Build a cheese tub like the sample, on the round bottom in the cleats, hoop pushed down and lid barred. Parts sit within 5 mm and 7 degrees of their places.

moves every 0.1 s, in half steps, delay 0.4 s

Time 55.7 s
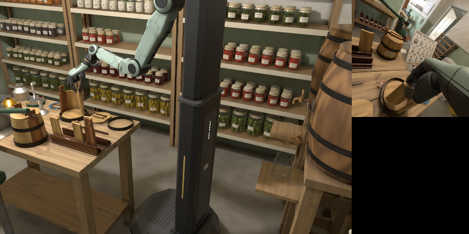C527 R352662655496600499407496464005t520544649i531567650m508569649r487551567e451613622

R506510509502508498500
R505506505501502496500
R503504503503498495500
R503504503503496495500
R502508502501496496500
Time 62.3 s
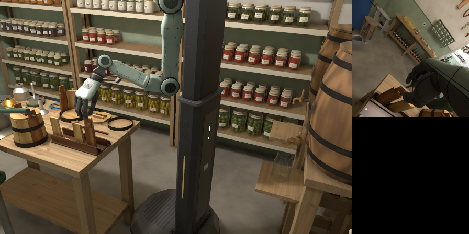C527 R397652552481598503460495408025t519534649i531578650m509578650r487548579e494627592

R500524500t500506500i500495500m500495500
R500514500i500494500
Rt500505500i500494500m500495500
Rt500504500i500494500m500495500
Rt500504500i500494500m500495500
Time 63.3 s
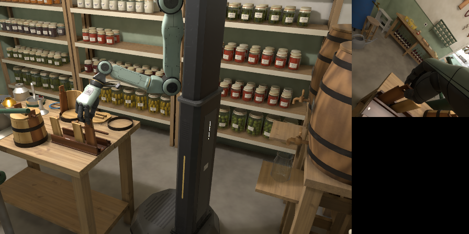C527 R397660552482598502461495408007t520542649i531568651m509569650r487548579e496627593

Rt502519494i498492497m500493497
Rt502517494m500492497r500500497
Ri498491496r500500497
R500496500m499492496r500500497
R500488500r500501497
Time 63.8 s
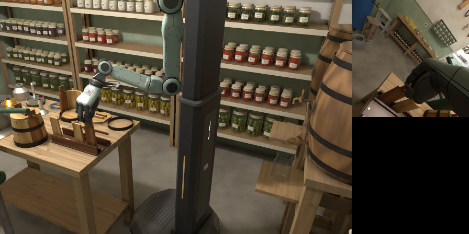C527 R397660552482598502461495408004t519544648i531566650m508568649r487548576e496627593

R500472500i499491497r500501497
R500452502
R499440513500504498500r500501497
R499436533497512497500
R490442551495520495500
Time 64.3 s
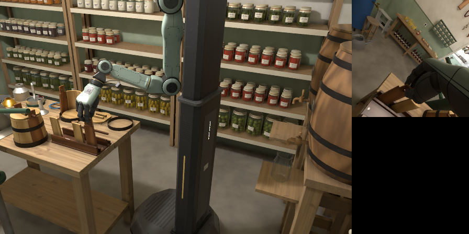C527 R397658552482598502461495408004t519544648i530566650m508568649r487549572e496627593

R477452564495526495500r500502499
R457460566493530497500
R435468559492532502500
R423474553493532504500
R421476554495534503500
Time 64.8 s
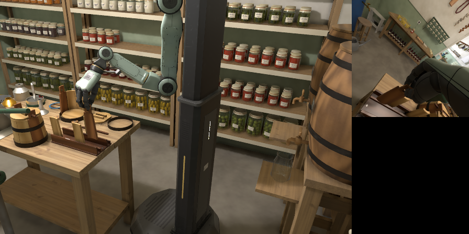C527 R396643560484599501451493413004t519544648i531566650m508568649r487550568e492627592

R428480556495534503500
R437486560495536503500
R448492564496536501500
R461498566498536500500
R468504568500536500500
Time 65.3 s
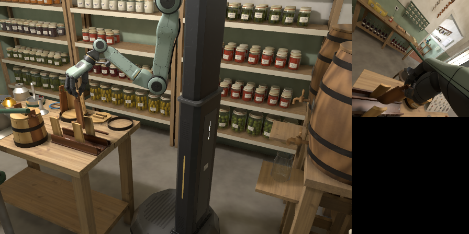C527 R377634576483599498427486433004t519544648i531566650m508568649r487552568e480626593

R474508569502536498500
R476514571503536497500
R479518572503536497500
R479522574503538497500
R479526574505538495500
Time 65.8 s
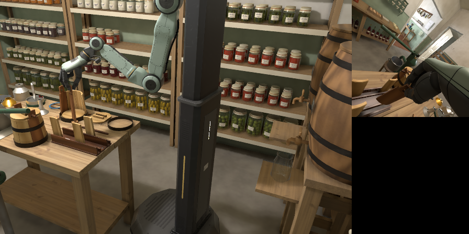C527 R365634594483599500409485461004t519544648i531566650m508568649r487552568e473625596

R477528574505536495500
R475530577507536494500
R472532580507536494500
R472534580507536494500
R470532578507534496500
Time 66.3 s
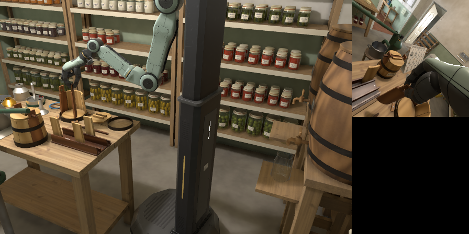C527 R360639614489599507401490494004t519544648i531566650m508568649r487552568e470624598

R469532576509534496500
R473528565507530496500
R479520547505520497500
R489510527503510497500
R496504509502504500500
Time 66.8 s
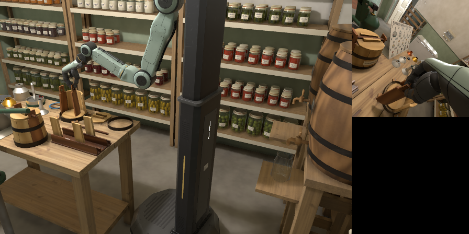C527 R352648636498599514404494527004t519544648i531566650m508568649r487552568e462622601

hold
R502498500502500502500
R500498500
hold
R502502500500502500500
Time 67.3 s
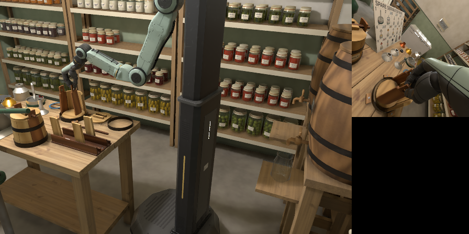C527 R349652645503599517408496539004t519544648i531566650m508568649r487552568e456619604

R507504503500506500500
R511508504500512500500
R513510503500514500500
R513510503500514500500
R511508504500514500500
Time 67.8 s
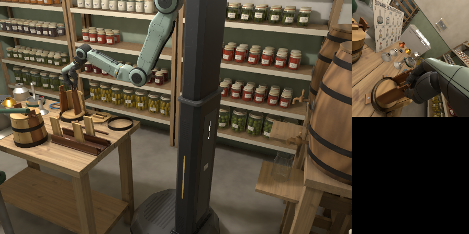C527 R349652646503598518409495541004t519544648i531566650m508568649r487552568e456620603

R509508504498512500500
R507510503498506498500
R506508501499500494500
R504506499499496494500
R502508500499494494500
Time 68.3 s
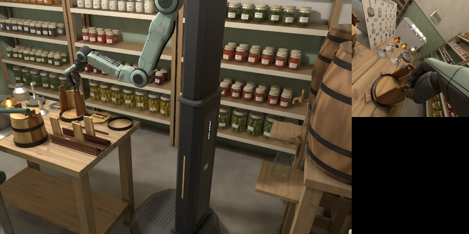C527 R352655647504599517415495552004t519544648i531566650m508568649r487552568e458620602

R502512500499494496500
R502514502500492500500
R505514503500490502500
R505512503500492502500
R503510503500494502500
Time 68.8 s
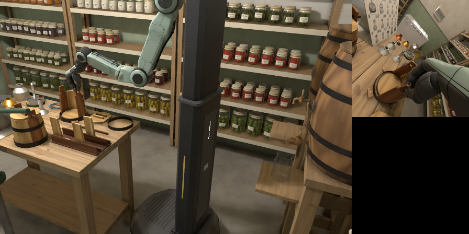C527 R354657647508598515414500551004t519544648i531566650m508568649r487552568e457620603

R502508500
R500504500
hold
hold
Rt502513496i498494498m500494498
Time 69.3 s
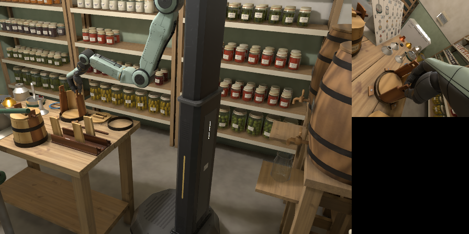C527 R354661648506598516410498544004t519544648i531566650m508568649r487552568e460621603

Rt501504499i499498499m500498499
Rt500499500i500501500m500501500
hold
Ri500501500m500501500
Rt500499500i500501500m500501500
Rt500497500i500503500m500503500
Rt500496500i500504500m500504500
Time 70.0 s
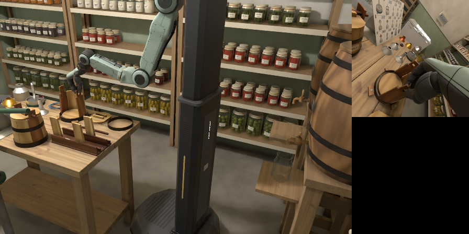C527 R354661648506598516410498544006t519543649i531567650m508569649r487552568e460621603

Ri500505500r500499502
Rt500499500i500504500r500498506
Rr500499506
Rr500499507
Rr500499506
Rr500498505
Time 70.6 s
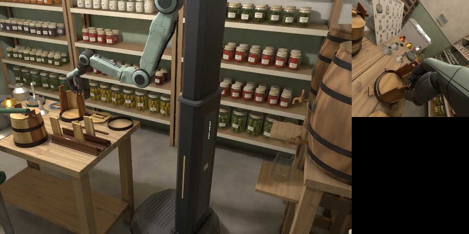C527 R354661647506598516410498544015t519538649i531572650m508573649r487552568e460621603

hold
R500498500t501498500i500502500m500502500
R500490500t501496500i500504500m500505500
R502480500
R501466496500498500500
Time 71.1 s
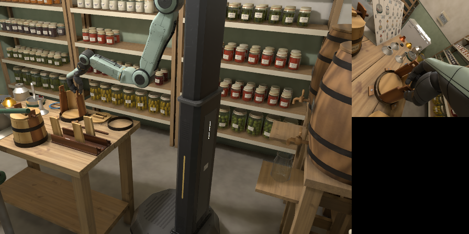C527 R354661648506598516410498544016t519538649i531574650m508574649r487549578e460621603

R504458491500494502500t500499500
R510466479502486502500
R518482468502478502500
R521492457501470504500
R526500451501466504500
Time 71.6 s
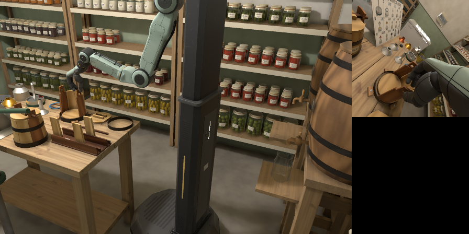C527 R354657647506599516410498544024t520535649i531578650m508578649r487548579e460621603

R526504451501464504500
R526506449501464504500
R526506449501464504500
R526506449500464502500
R526506449500464502500
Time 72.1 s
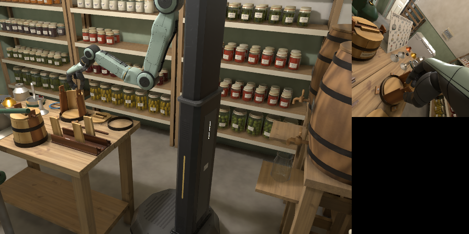C527 R359652638499598519403495523025t520534649i531578650m508579649r487548579e468624600

R526508449500466502500
R526508449500466502500
R526508449502464502500
R526508449502464502500
R528510449500466500500
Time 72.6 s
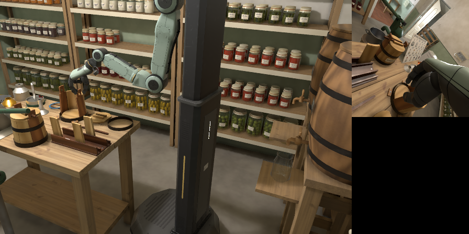C527 R366653624489598519401491488025t520534649i531578650m508579649r487548579e479626597

R526508449500466500500
R524510450502464500500
R524510450502464500500
R524510450502466500500
R526512449502466498500
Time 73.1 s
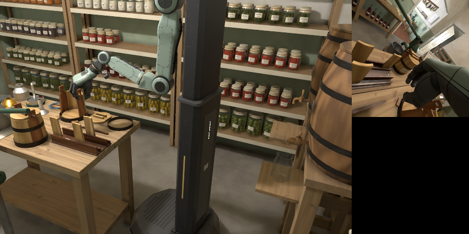C527 R373655609482597516411490456025t520534649i531578650m508579649r487548579e487627594

R526512449502466498500
R524512450502466500500
R524514450504466499500
R524516450504466499500
R523516454502468498500
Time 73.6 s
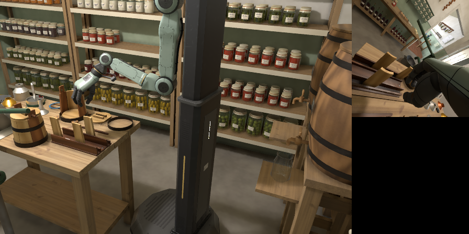C527 R380658595477597512430492429025t520534649i531578650m508579649r487548579e491627593

R517514466502476498500
R510508479502486500500
R506504491500492500500
hold
hold
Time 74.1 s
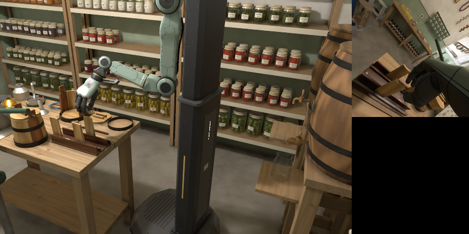C527 R386662581474596508457496410025t520534649i531578650m508579649r487548579e492627592

hold
R498508500500502498500
R500518500
R500528500
R500534500498500500500t500501500i500498500m500499500
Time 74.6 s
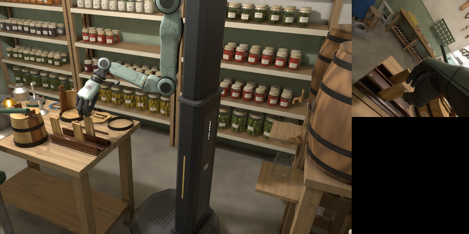C527 R388663578474596507463496407025t520534649i531578650m508579649r487548579e492627592

R500528500t500505500i500495500m500496500
R500518500i500495500
R500510500t500504500i500495500m500496500
Rt500504500i500495500m500496500
Ri500495500m500496500
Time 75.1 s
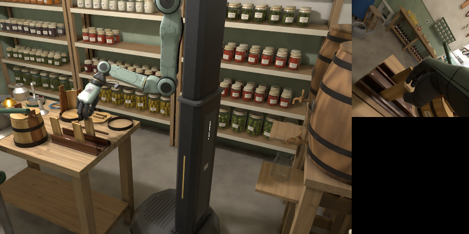C527 R388669578475597506463496407024t520534649i531578650m508578649r487548579e493627592

Rt500504500i500494500m500495500
Rt500504500i500494500m500495500
Rt500499500i500499499m500495500
Rt500505498i499497498m500499499
Rt501513496i498495498m499497498r500501497
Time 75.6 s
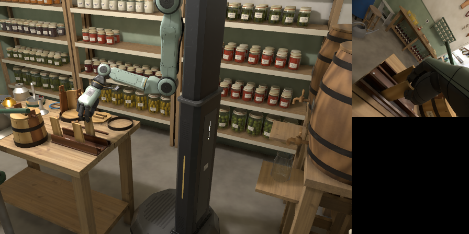C527 R388671578475597506463496407011t520541649i531569650m508572650r487548579e493627592

Rt502520493i498492497m499495496r500500496
Rt502518494i498491497m499493497
Rr500500497
Rr500500497
R500494500r500500497
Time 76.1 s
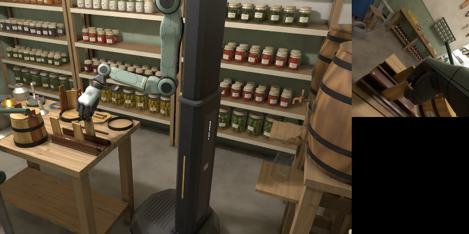C527 R388671578475597506463496407007t520542648i531567650m508569650r487549579e493627592

R500486500r500501497
R500468500r500501497
R500450502
R495448507500506500500r500501497
R487456515500516500500
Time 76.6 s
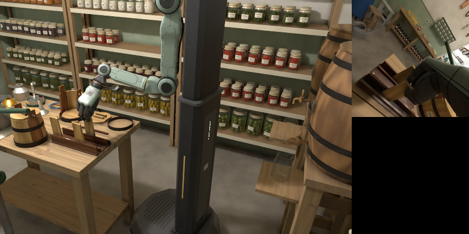C527 R388671578475597506463496407005t520543648i531567650m508569649r487549573e493627592

R478472523498524500500
R472488531496532501500r500501499
R471498535496536501500
R471500535498538502500
R471502535498538502500
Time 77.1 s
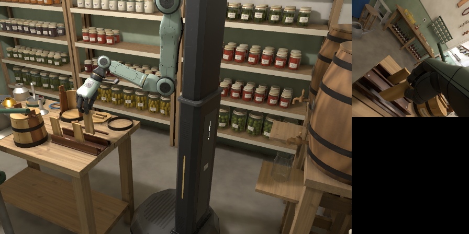C527 R386660580475597507457496410005t520543648i531567650m508569649r487550569e491627593

R471502535498536502500
R469500535498536502500
R469500535498538502500
R469502535498538502500
R468502533500538502500
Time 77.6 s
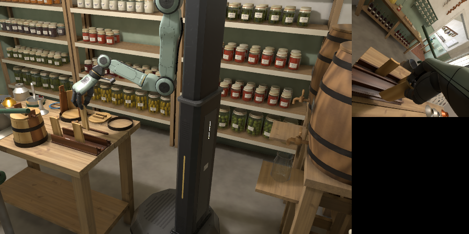C527 R378659589478597512430493429005t520543648i531567650m508569649r487551568e491627593

R468502533500538500500
R468500533498536500500
R468500533498536502500
R470502533500536502500
R470500533500536502500
